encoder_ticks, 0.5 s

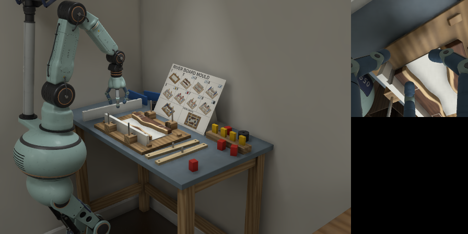R joints -5 3 131 -1 38 68, 321 33 113, -1 1 -100, 46 -89 -1, 64, tips 0 -40 147, 34 20 146, -34 20 146. Torso joints 270. Base. Camera -924 -1851 931, 61 70 -37, 75 -66 0
1986,2082,3539,2040,2481,2827,64,0,-40,147,34,20,146,-34,20,146,270,0,0,2048

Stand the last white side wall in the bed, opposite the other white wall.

1822,2211,3420,1998,2474,3399,64,0,-40,147,34,20,147,-34,20,146,270,0,0,2048
